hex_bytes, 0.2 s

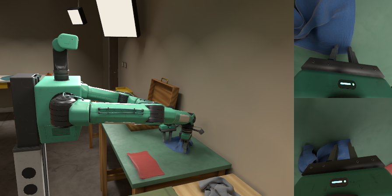R 263 631 1256, 0 100 -1, -38 -1 -92, 32. L 157 631 1386, 0 100 0, -94 0 -33, 32. Base. Camera 648, 1 24 97, 100 -3 0

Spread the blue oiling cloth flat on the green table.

806800820800800800B4E7FF7FE81E800800800B64800800800
